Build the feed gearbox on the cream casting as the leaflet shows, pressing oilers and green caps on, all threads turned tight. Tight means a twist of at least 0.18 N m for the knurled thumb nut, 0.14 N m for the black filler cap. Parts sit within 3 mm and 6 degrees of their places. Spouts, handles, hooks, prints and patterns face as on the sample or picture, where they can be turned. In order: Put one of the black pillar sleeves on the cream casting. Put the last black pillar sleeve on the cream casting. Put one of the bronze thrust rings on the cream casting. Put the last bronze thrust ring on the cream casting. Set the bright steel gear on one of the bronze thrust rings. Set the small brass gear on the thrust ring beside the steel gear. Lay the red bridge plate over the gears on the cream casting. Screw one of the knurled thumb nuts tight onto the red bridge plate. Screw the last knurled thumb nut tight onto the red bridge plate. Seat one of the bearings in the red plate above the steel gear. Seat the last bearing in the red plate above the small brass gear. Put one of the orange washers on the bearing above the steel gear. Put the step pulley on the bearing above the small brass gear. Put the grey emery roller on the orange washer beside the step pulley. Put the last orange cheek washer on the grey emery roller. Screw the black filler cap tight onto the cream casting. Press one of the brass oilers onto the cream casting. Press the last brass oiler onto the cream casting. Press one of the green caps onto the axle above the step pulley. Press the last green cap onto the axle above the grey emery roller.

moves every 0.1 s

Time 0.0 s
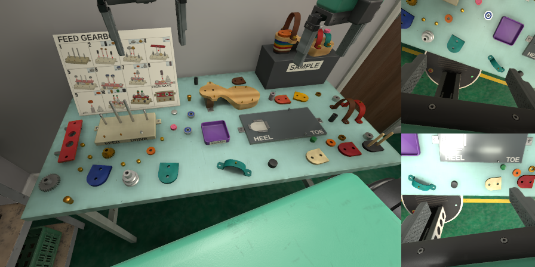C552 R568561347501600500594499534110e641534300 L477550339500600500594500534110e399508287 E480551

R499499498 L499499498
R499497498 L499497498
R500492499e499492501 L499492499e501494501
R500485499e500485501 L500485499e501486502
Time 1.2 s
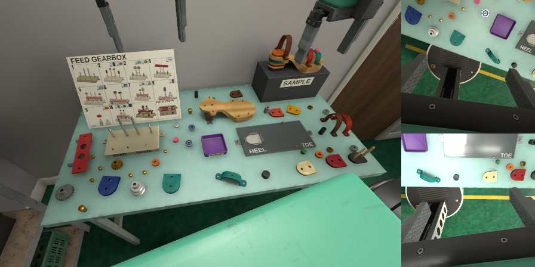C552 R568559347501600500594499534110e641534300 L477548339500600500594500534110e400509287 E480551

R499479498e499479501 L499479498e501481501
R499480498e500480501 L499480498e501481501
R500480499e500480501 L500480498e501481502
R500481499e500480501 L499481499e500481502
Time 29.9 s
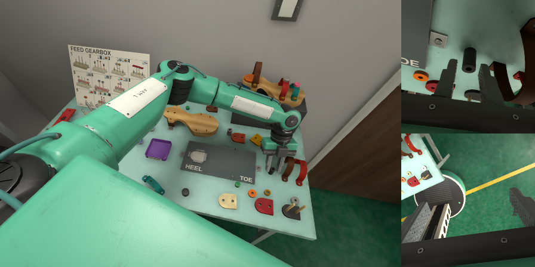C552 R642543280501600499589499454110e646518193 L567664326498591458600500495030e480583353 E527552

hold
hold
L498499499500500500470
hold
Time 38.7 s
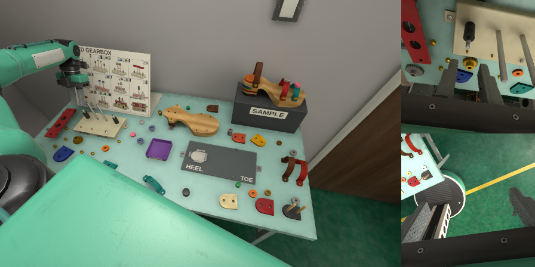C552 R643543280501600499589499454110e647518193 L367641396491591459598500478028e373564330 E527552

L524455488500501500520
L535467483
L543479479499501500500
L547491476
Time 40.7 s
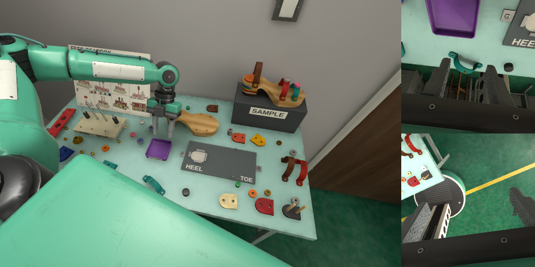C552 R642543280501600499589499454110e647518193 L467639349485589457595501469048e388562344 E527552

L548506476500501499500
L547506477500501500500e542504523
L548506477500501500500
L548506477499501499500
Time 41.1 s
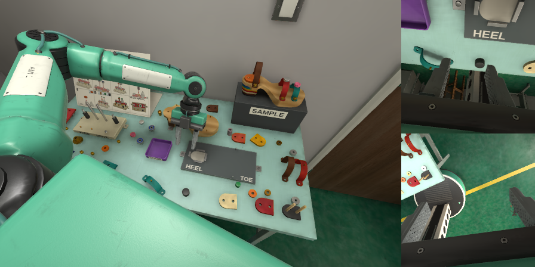C552 R642543280501600499589499454110e646518193 L488642339484589458595501467048e406564354 E527552

L548506477499501499500
L548506477500501499500e552506515
L548506477500501500500e551507512
L548506477500501500500e551509509
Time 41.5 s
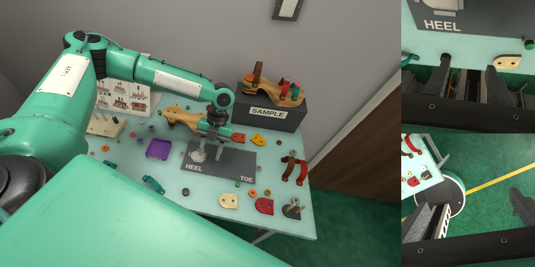C552 R642543280501600499589499454110e646519193 L509645329484589457594501466048e427568360 E527552

L548506477500502499500e551509506
L547506477e554512502
L548505477e552510499
L547507476499501500500e553511496
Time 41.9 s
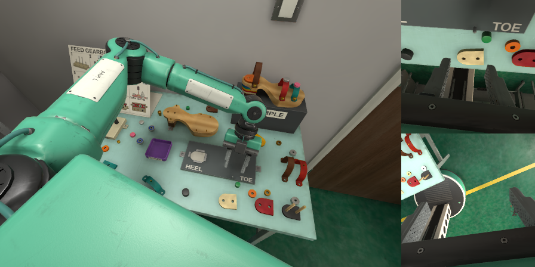C552 R642544280501600499589499454110e646518192 L531648319483589457593501464048e449572361 E527552

L547506477e553511493
L547507478500501499500e551511490
L546508478500501499500e549512487
L542511479e546513485
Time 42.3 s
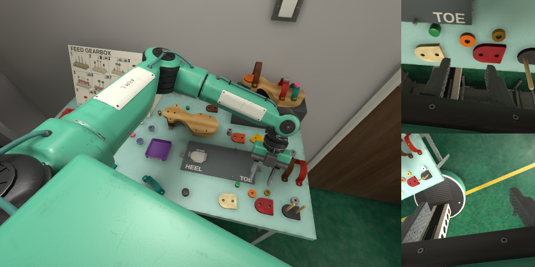C552 R642544280501600499589499454110e646518193 L551652309482588457593501462048e471576357 E527552

L536513482500501499500
L521516489
L508516496
L500511500
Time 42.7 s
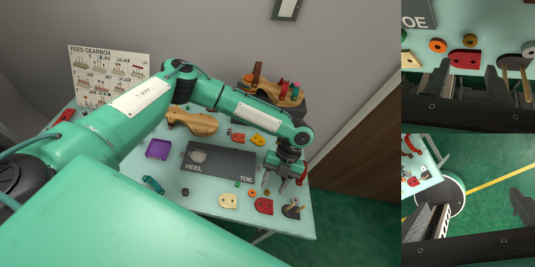C552 R642543280501600499589499454110e646518193 L559658306482588457592500461048e482581352 E527552

L498503500
hold
hold
hold
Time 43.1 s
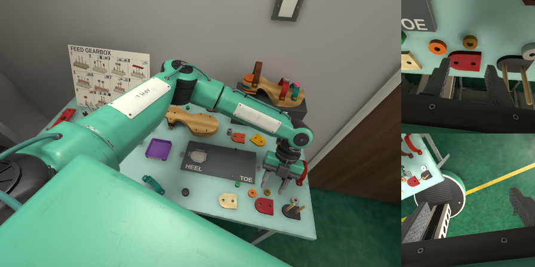C552 R642543280501600499589499454110e646518193 L559659306482588457592500461048e483582352 E527552

hold
L497499500
hold
L498500500
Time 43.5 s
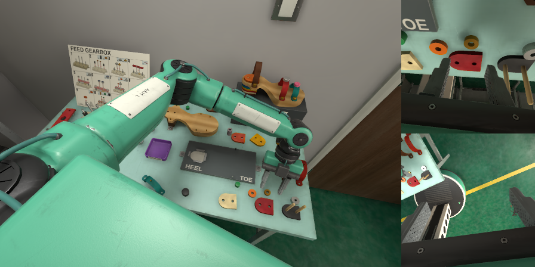C552 R642543280501600499589499454110e646518193 L559659306482588457592500461048e482582352 E527552

hold
hold
hold
L498506499500500500485
L498514499
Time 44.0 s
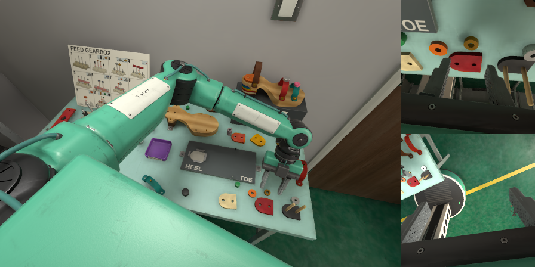C552 R642543280501600499589499454110e646518193 L559660306482588457592500461042e482583352 E527552

L499517499
L499515500
L499513500
L499512500e503505497
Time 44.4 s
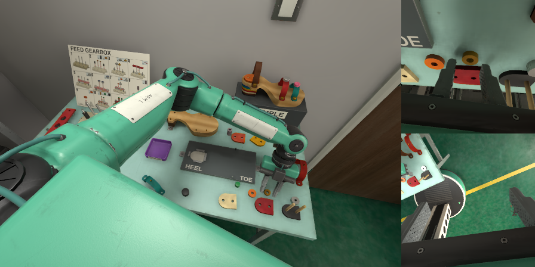C552 R642543280501600499589499454110e646518193 L559667306482588457592500461033e483587351 E527552

L499507500
hold
hold
L499500499500500500467
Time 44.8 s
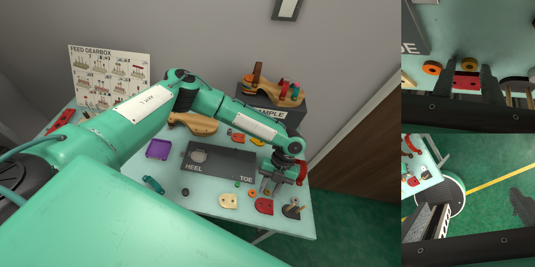C552 R642543280501600499589499454110e646518193 L559669306482588457592500461032e483587350 E527552

hold
hold
hold
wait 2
L493486502
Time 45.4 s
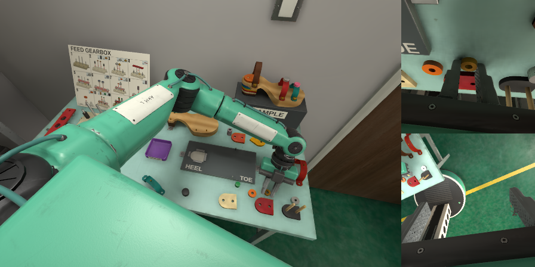C552 R642543280501600499589499454110e646518193 L559669306482588457592500461020e484587350 E527552

L486474506
L472471513
L459477518e461481517
L452482523
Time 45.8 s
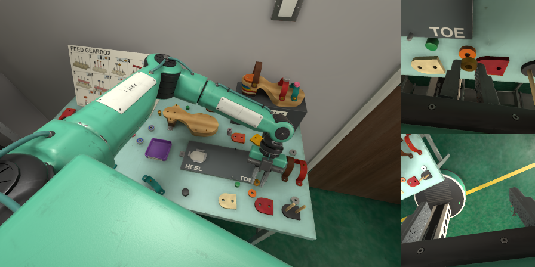C552 R642543280501600499589499454110e646518193 L545658312482589457592500462020e471580357 E527552

L451486524
L450488524
L450489523e453488506
L450490523e452486504
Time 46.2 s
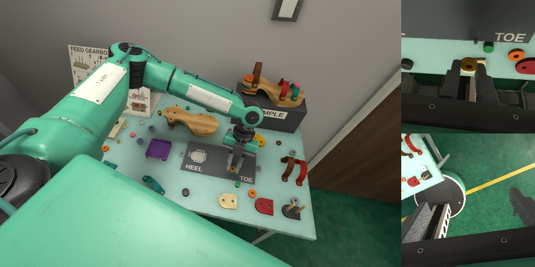C552 R642544280501600499589499454110e646518192 L524653323482588457592500462020e449575361 E527552

L450490524e452487501
L450490524
L450490524
L450491523
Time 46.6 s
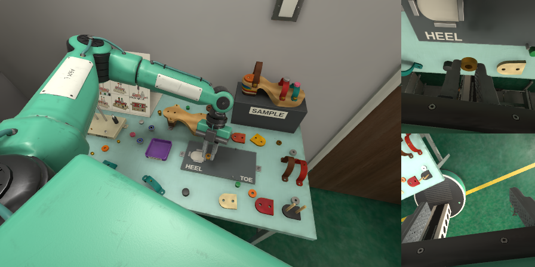C552 R642543280501600499589499454110e646518192 L503649334482588457592500462020e427569360 E527552

L451490523e455488490
L451490523
L451490523
L450490524
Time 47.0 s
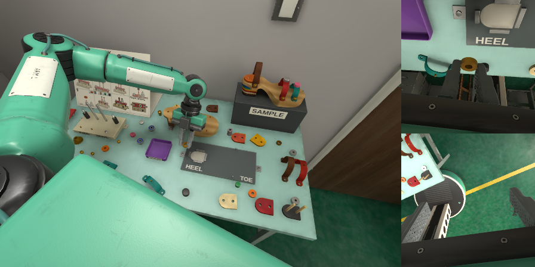C552 R642544280501600499589499454110e646518192 L482645344482588457592500462020e407565354 E527552

L450490524
L450490524e466492482
L451490523e469490482
L451490523
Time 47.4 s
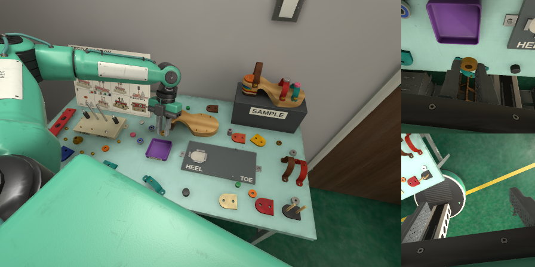C552 R642543280501600499589499454110e647518193 L464641354482588457592500462020e391562345 E527552

L451490523
L451490523
L451490523
L451490524
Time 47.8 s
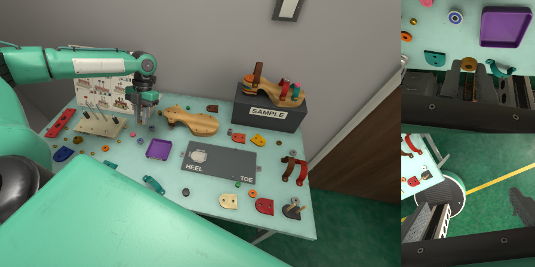C552 R642543280501600499589499454110e647518193 L442637364482588457592500462020e379561336 E527552

L451490524
L451490523e486497488
L451490523e490497489
L451490523e492498491
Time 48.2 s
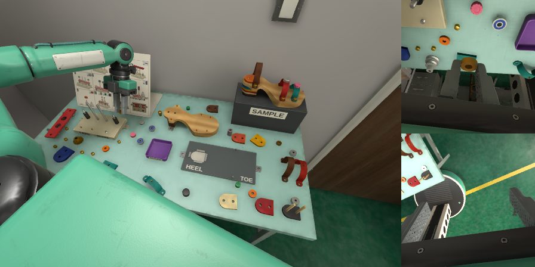C552 R642544280501600499589499454110e647518193 L421634375482588456592499462020e372561330 E527552

L451490523e494499493
L452490523e498499497
L451492523e500499499
L454495522e502499502
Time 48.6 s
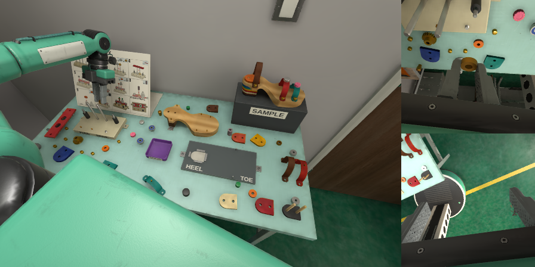C552 R643543280501600499589499454110e647518193 L397629386483588456592499462020e370560327 E527552

L461500519
L476508512
L491513505
L498510500
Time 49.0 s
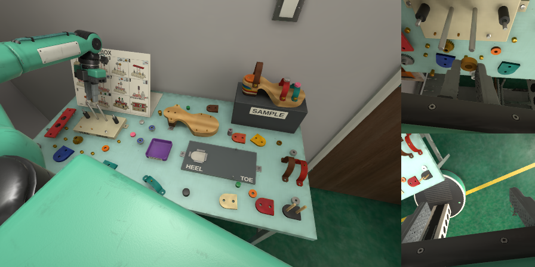C552 R643543280501600499589499454110e647518193 L388633391482588456592500462020e371560328 E527552

hold
L501499499
hold
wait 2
L501499498
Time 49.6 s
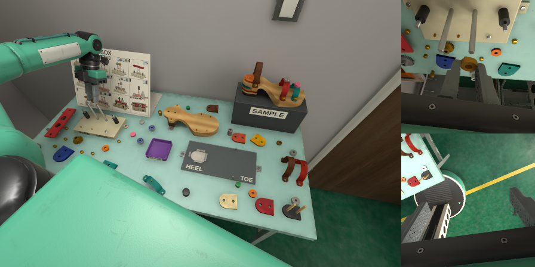C552 R643543280501600499589499454110e647518193 L388634391482588457592500462020e371561329 E527552

L502499498
hold
hold
hold
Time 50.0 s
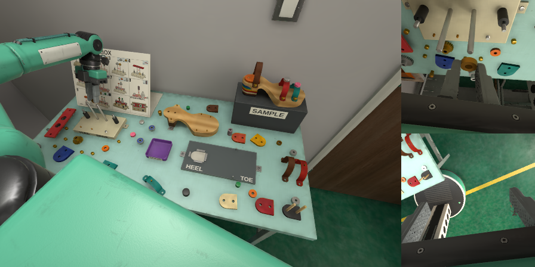C552 R643543280501600499589499454110e647518193 L389634391482588457592500462020e371561329 E527552

L500505499
L500511499
L501511499
L501508499
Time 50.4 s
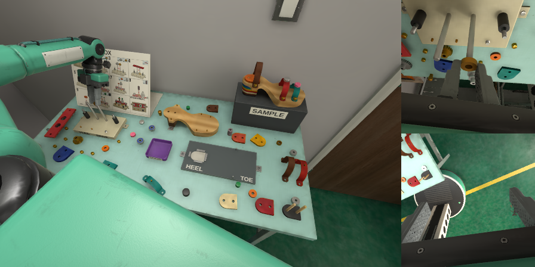C552 R643543280501600499589499454110e647518193 L389638391482588456592500461020e372561329 E527552

L500511498
L500517499
L500524499
L500529499
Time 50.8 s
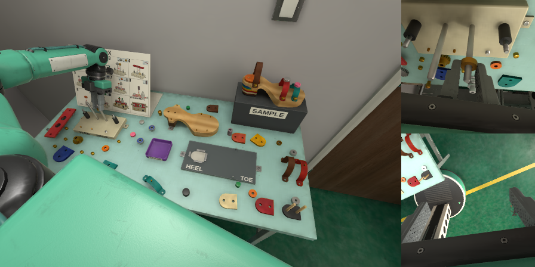C552 R643543280501600499589499454110e647518193 L389647391482588456592500462020e374563331 E527552

L500531499
L500531499e512507512
L500528499
L501523499
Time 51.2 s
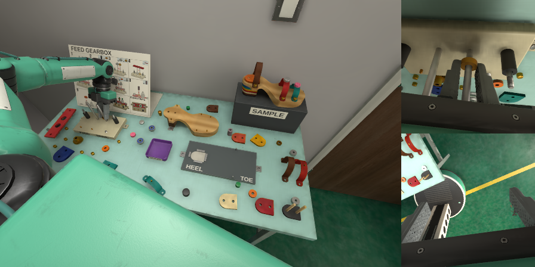C552 R643543280501600499589499454110e647518193 L389661391482588456592500462020e378567335 E527552

L500516499
L500509499
L500504499
hold
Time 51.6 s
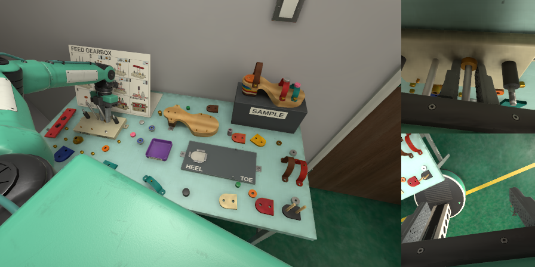C552 R642544280501600499589499454110e647518193 L389664391482588456592500462020e379569336 E527552

hold
hold
L500501499500500500511
hold
hold
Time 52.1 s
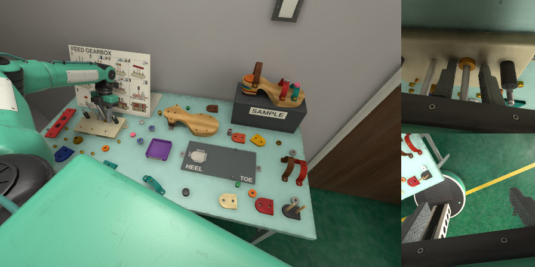C552 R643544280501600499589499454110e647518193 L389664391482588456592500462031e379569337 E527552

hold
L498498500
L498485500
L500469499
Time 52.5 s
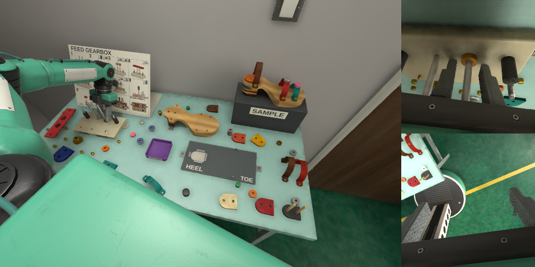C552 R643543280501600499589499454110e647518192 L389660391482588456592500462031e379568335 E527552

L500454498
L501446498
L502444498
Re500500502 L506446498500498500517e493487493
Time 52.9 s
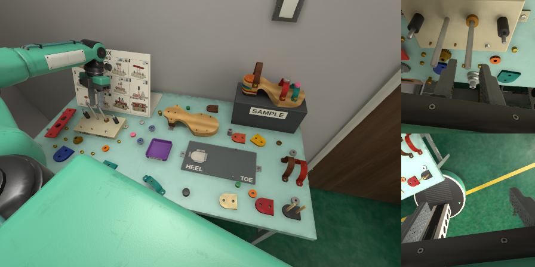C552 R643543280501600499589499454110e647518193 L390638391482588457592500462031e372563330 E527552

L519454496500494500500
L535463493499489500500
L547479491499485500500
L554494490500483500500
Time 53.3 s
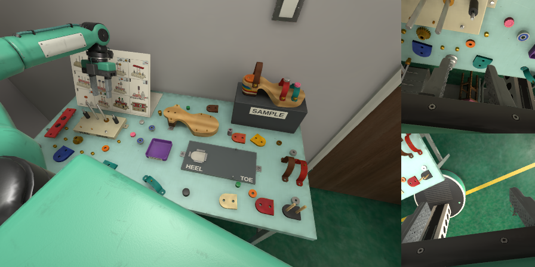C552 R643543280501600499589499454110e647518193 L405625388490588454598500479048e372559329 E527552

L557502490500483500500
L557504490499482500500e514499513
L557505490499482500500e514497513
L557504490500482499500
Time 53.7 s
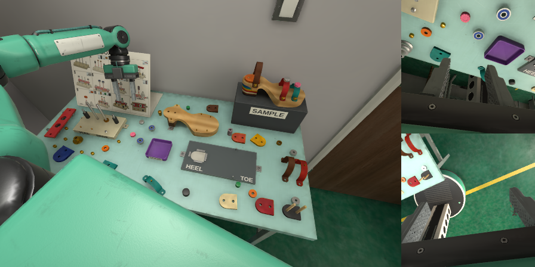C552 R643543280501600499589499454110e647518193 L430627384501588453600501505048e377559334 E527552

L557504490501482499500
L557505491500482499500
L557505491500482499500
L557505491500482499500e519498514
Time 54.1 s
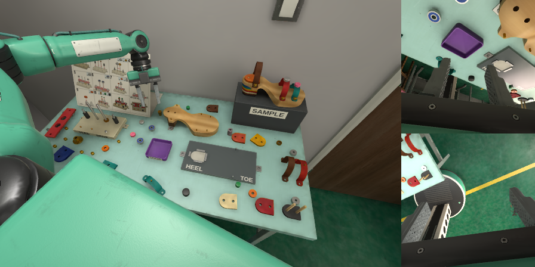C552 R642543280501600499589499454110e647518193 L454629380514588455595501531048e382560339 E527552

L557504491500482499500e519498515
L557504492501482500500
L556505492501482500500
L556505492500482499500
